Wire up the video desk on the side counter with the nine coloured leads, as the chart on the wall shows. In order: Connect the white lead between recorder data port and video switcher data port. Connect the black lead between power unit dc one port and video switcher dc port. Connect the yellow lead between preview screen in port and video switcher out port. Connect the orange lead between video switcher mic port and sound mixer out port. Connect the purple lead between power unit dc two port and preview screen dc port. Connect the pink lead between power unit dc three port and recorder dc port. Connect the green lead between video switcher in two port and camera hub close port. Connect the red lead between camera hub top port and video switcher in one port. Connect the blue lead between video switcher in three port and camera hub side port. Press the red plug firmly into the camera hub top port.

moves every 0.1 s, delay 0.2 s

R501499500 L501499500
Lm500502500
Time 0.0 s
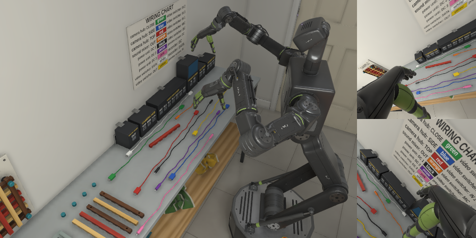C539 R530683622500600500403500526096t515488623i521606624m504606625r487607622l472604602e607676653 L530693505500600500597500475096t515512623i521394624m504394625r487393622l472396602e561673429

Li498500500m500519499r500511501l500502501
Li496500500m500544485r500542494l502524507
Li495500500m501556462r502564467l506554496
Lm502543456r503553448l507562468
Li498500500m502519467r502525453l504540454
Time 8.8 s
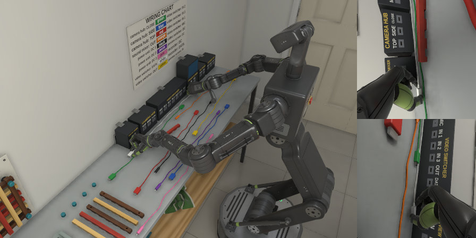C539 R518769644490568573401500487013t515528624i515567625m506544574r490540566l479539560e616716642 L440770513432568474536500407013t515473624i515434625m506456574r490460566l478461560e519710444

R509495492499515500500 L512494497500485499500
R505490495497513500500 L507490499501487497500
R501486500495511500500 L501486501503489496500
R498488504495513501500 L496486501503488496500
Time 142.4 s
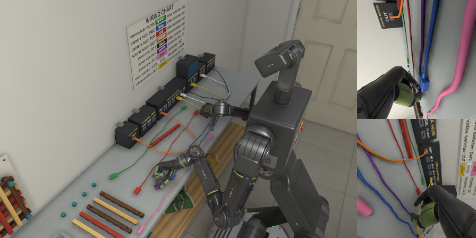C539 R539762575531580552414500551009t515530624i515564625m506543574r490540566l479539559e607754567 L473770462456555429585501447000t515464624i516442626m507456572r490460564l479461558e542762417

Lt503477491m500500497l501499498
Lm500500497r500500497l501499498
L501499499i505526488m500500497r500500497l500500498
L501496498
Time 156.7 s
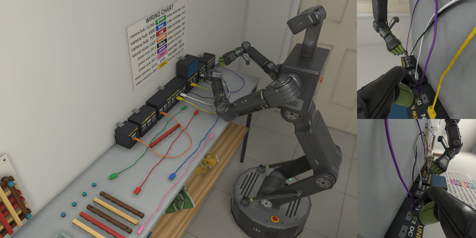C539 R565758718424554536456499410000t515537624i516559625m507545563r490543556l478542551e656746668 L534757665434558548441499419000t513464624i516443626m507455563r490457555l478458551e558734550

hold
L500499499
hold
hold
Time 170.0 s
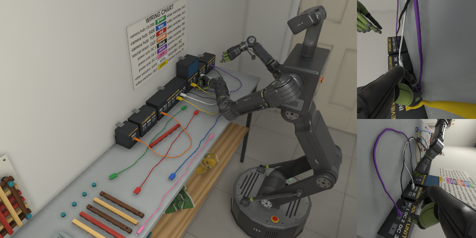C539 R573746714428558540451499413009t516529624i516564626m506543574r490540566l479539560e662747668 L526771663420556522474500403000t515463624i516442627m506456571r490460563l479461557e561735554

Lm500500497l500500498
Lm500500497r500500497l500500498
hold
Lm500500497r500499497l500499498
hold
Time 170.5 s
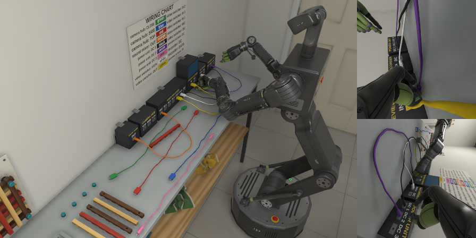C539 R573746714428558540451499413009t516529624i516564626m506543574r490540566l479539560e662747668 L526771663420556522474500403000t514463624i516442627m507456567r491460559l479460554e561735554

hold
L501500498m500500497r499499498l500499498
L503499499500499500500
L507498501500498500500
L511497503m500499499r500498499
L514497505500499500500
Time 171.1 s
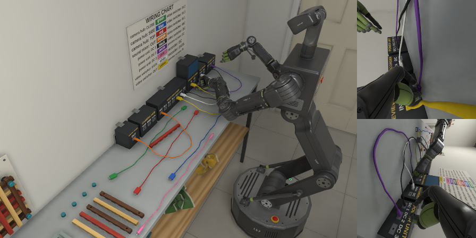C539 R572746714429558540451500413009t516529624i516564626m506543574r490540566l479539560e662747668 L527771663419556521475500403000t514463624i516442627m507456563r490459556l478459551e562736555

L514497506t502481493i504522491
L514496506t502488496i503516494
L513496504500501500500
L510496502500502500500i502516495
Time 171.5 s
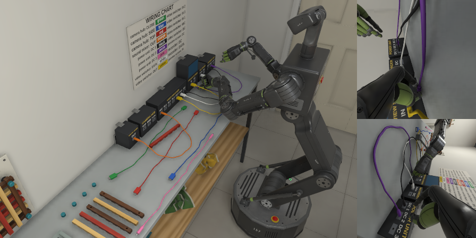C539 R573746714428558540451499413009t516529624i516564626m506543574r490540566l479539560e662747668 L532770665419556519477500403000t514463624i516442627m507455562r490457556l478458551e565737558

L508496501500502500500t501486496i502515495
hold
hold
hold
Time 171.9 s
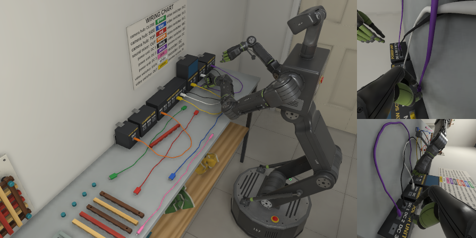C539 R573746714429558540451500413009t516529624i516564626m506543574r490540566l479539560e662747668 L536769667420556521475500403001t515464625i516443627m507455562r490457556l478458551e565737558

hold
hold
L501496499
L502492499
L503487499
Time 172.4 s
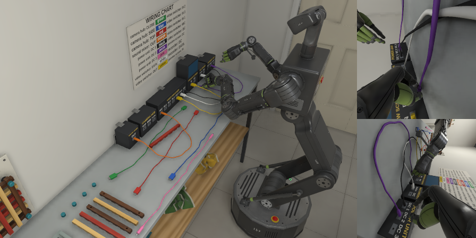C539 R573746714429558540451500413009t516529624i516564626m506543574r490540566l479539560e662747668 L536769667420556521474500403001t515464625i516443627m507455562r490457556l478458551e565737558

L503482499500501500500
L501478498500503500500
L500476496500505500500
L498480494500507499500
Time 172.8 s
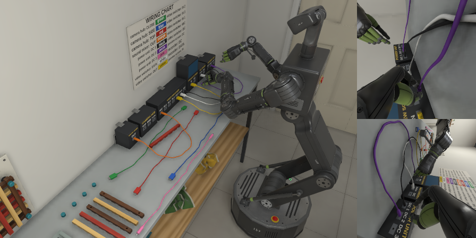C539 R573746714428558540451499413009t516529624i516564626m506543574r490540566l479539560e662747668 L537763667420556522473500404001t515464625i516443627m507455562r490457556l478458551e564735558

L496485494500510498500
L494493493499512498500t501484494i502516494e480482487
L493498493499513498500
L492500495499512497500
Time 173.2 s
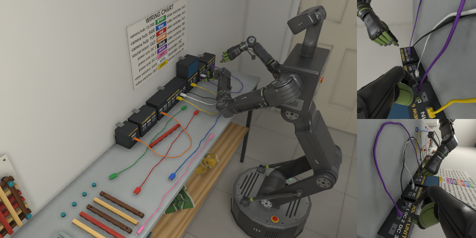C539 R573746714428558540451500413009t516529624i516564626m506543574r490540566l479539560e662747668 L536756665424557532461500408001t515464625i516443627m507455562r490457556l478458551e558731554

L492502497499510497500t502482494i503519493
L494503498499506499500t502485495i503517494
L497503499t502486496i503515495
Lt501486496
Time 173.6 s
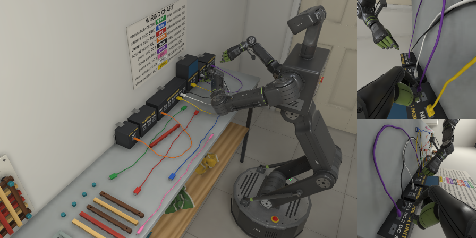C539 R573746714428558540451500413009t516529624i516564626m506543574r490540566l479539560e662747668 L533757664433560543446499416000t515464625i516443627m507455562r490457556l478458551e550722550

hold
hold
L500499499
hold
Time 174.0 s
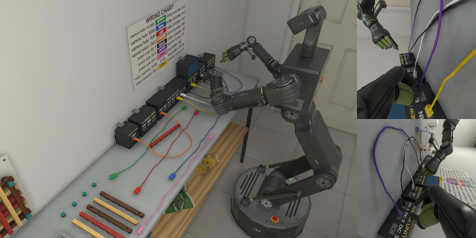C539 R573746714429558540451499413009t516529624i516564626m506543574r490540566l479539560e662747668 L533758665433560543446499416000t515464625i517442627m507455562r490457556l478458551e550722550

L500499499501501500500
hold
L500499498500500500500
hold
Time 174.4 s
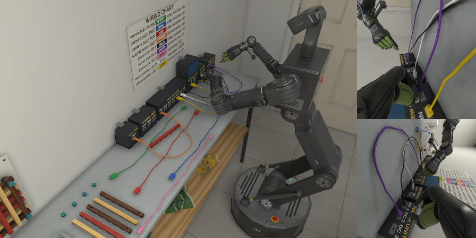C539 R573746714429558540451500413009t516529624i516564626m506543574r490540566l479539560e662747668 L532758665433560544445500416000t515464625i517442627m507455562r490457556l478458551e550722549

hold
L501498499
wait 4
L499501499t502484494i502517494
L496504500
L494506501501499500500
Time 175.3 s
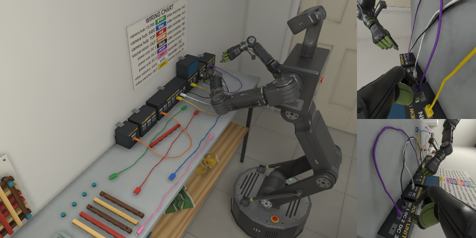C539 R573746714428558540451500413009t516529624i516564626m506543574r490540566l479539560e662747668 L532758665433560543446500416000t515464625i517442627m507455562r490457556l478458551e550722550

L494505502
L494503502
L495501502
L496499501
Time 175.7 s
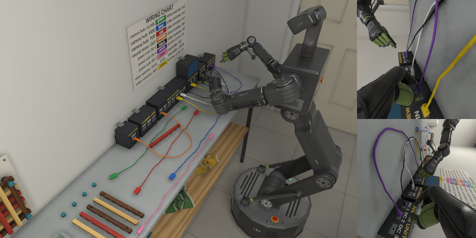C539 R573746714429558540451500413009t516529624i516564626m506543574r490540566l479539560e662747668 L529761666433560543446500416000t515463624i517442627m507455562r490457556l478458551e551722551

L497498500
L498498500
L499499500
L499499499
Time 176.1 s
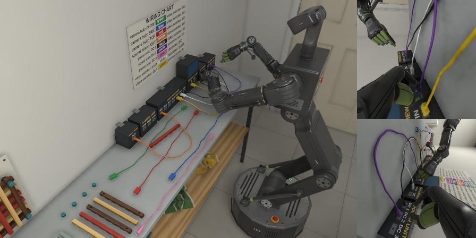C539 R573746714429558540451500413009t516529624i516564626m506543574r490540566l479539560e662747668 L528761667433560543446500416000t515463624i517442627m507455562r490457556l478458551e550721552

L498499499
L498498499
L499498499
L499499500t502482494i502520492
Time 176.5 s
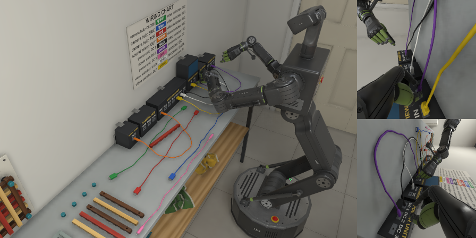C539 R573746714428558540451500413009t516529624i516564626m506543574r490540566l479539560e662747668 L527761667433560543446500416000t515463624i517442627m507455562r490457556l478458551e550721553

Lt503479492i503523490
Lt503476491i503526489
L499499499t503473489i505528488
Lt503471487i506530486
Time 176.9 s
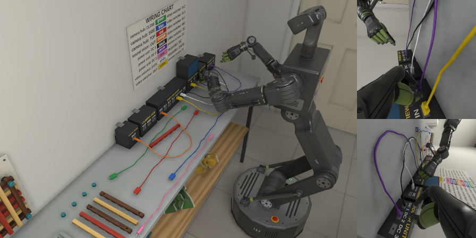C539 R573746714428558540451500413009t516529624i516564626m506543574r490540566l479539560e662747668 L527761667433560543446500416000t516464625i516443626m507455562r490457556l478458551e550721553

Lt503470486i506532484
hold
L498499499
hold
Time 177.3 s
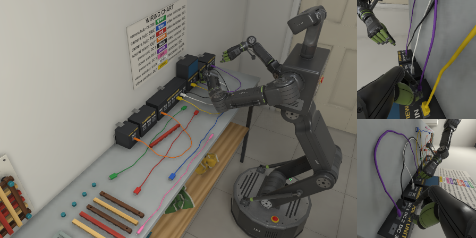C539 R573746714428558540451500413009t516529624i516564626m506543574r490540566l479539560e662747668 L527761667433560543446500416000t516463624i516443627m507455562r490457556l478458551e550721553

L496499500
L495500500
L494499500
L493499501
